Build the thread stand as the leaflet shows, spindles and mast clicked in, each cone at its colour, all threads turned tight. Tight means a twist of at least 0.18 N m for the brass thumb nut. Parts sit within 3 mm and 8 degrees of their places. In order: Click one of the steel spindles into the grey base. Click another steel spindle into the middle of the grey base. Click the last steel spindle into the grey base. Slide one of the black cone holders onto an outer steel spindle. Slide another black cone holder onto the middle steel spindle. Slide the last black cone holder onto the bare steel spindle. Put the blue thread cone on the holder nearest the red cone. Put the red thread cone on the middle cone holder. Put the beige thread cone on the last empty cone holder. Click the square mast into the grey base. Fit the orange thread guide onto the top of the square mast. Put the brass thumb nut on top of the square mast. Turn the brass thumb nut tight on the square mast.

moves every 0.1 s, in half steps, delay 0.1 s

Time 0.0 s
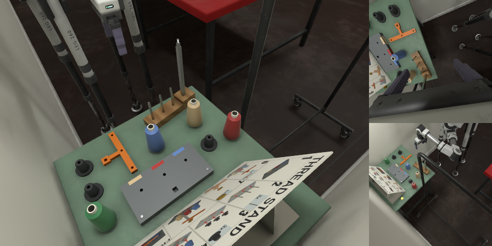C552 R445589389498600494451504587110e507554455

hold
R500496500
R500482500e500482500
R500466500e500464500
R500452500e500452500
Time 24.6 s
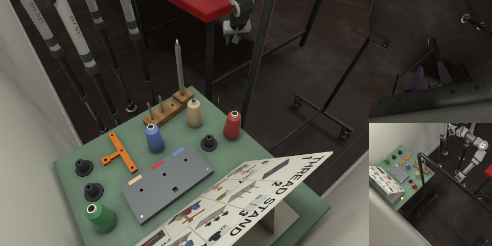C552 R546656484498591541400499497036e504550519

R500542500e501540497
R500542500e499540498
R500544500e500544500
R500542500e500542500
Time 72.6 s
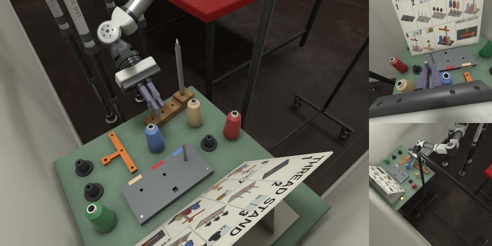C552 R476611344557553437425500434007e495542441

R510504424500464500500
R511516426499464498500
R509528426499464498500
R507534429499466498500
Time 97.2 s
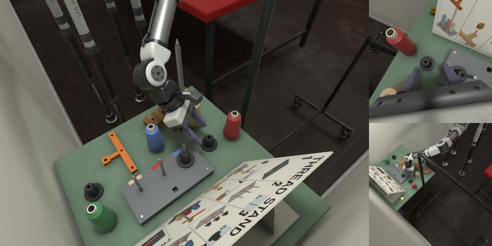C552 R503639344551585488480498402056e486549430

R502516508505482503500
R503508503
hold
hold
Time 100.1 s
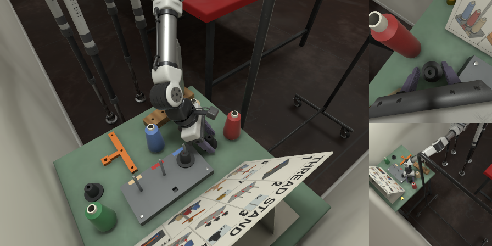C552 R511651344551586496490501400049e479553423

hold
R500500500500500500460
R500500500500500500490
R500500500500500500490
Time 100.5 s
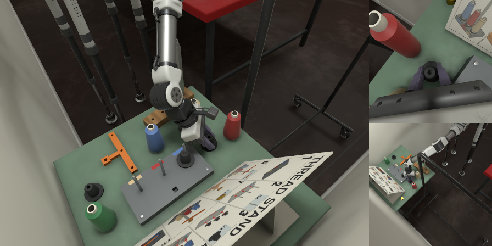C552 R511651344551586496490501400031e479553423

R500496500500500500490
R500476500e508490506
R497452499e517482516
R494426494500502500500e527480527
R488410489500508500500e530478528
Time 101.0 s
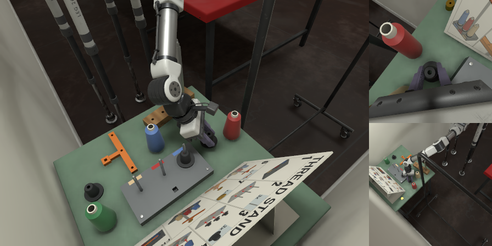C552 R510642344551586495490501401031e482550426

R473406475500520500500
R457410461500530500500
R445416452500536500500
R443422451500536500500
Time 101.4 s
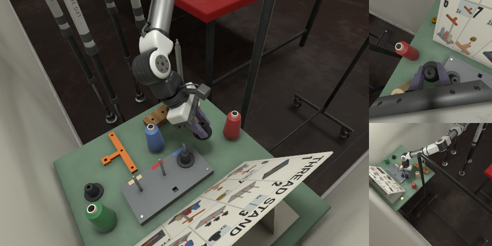C552 R501621336549586484468501405031e484542429

R443436451500538500500e484468496
R443452451500538500500e482478491
R445472450500538500500e484492488
R445488450500536500500e483504484
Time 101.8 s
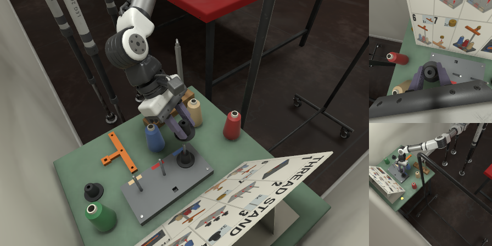C552 R491613327543586474446501416031e480538428

R443506453501536502500e485514484
R444516454500536500500e486522483
R454524460498530501500e488526483
R463530469498524501500e490522486
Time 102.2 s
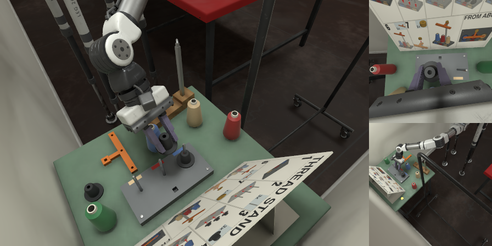C552 R480615318535586464428501431031e477542424

R478532482500514500500
R487532491500508500500
R497522497
hold
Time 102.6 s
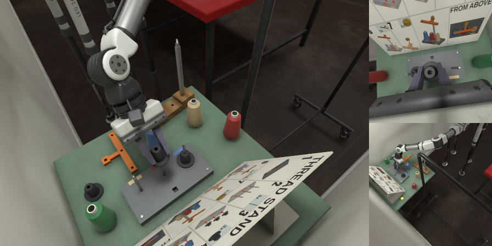C552 R476621315532586461423501437031e476545422

hold
hold
R500512500
R500526500
R500540500
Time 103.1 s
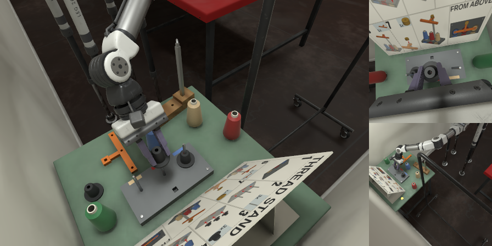C552 R476623315532586461423501437031e476547422

R500548500
R500562500e493530492
R500568500
R500564500
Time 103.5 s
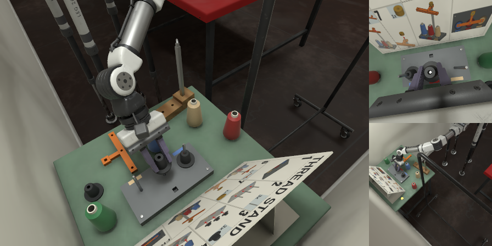C552 R477634315532586461423501436031e475553420

R500552500
R500538500
R500526500
R500514500
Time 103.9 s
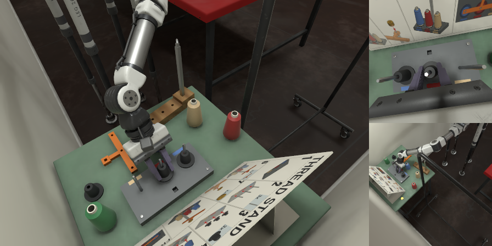C552 R477644315532586461423501436031e474559419

hold
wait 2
R500502500500500500513
hold
hold
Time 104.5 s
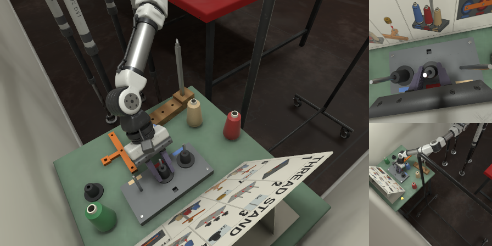C552 R477645315533586461423501436031e474560419

hold
R500494500
R499476503
R497452503e506462506
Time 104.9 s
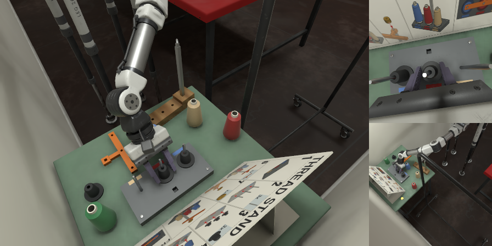C552 R476643315533586461423501436044e474559420

R495426506e509448508
R494414506500500500512e511442515
R484420503497504499500e512450517
R468434499493508498500e506454513
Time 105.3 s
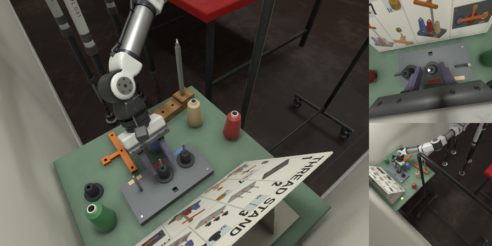C552 R475627316532586460422500437044e476548422

R446454496486514494500e501458510
R426468491481522491500e495462506
R410486488478526490500
R409500488476526489500
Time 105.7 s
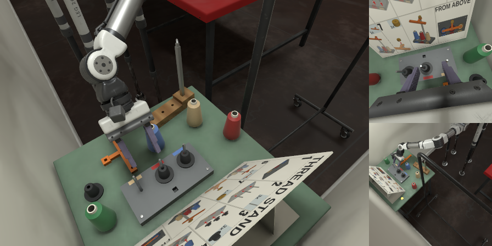C552 R463620315531579448415498447056e476540423

R407520489474526489500
R407536489474528489500
R405552490476528489500
R407560489476526489500e475558472
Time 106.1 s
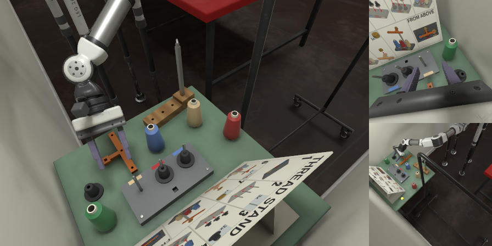C552 R444625313525566429407497464056e473546420

R414562491476524491500
R424560492478522490500
R444548494483516493500
R461534497490512495500
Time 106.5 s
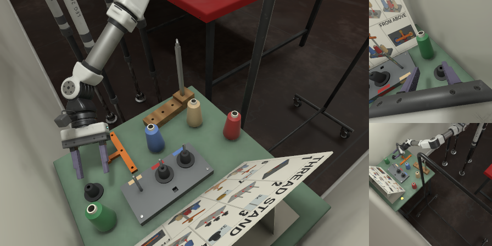C552 R427637311517552416402499480056e468559416

R483514499495506497500
R494504500
hold
hold
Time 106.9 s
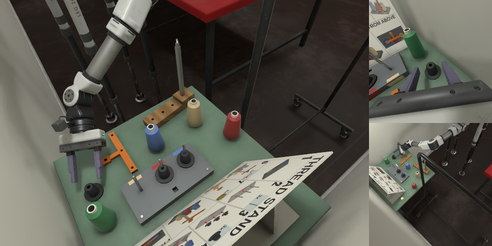C552 R424640311514549414401500484056e467561415

R505512488
R507526475
R505536469
R504536472
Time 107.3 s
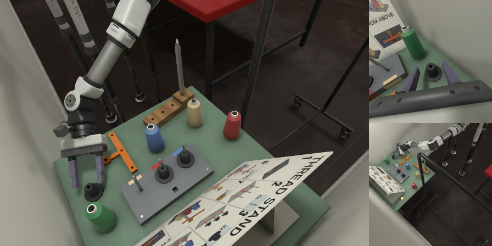C552 R425645307514549414401500484056e464566414

R503528476
R503520482
R501512491
R501504497
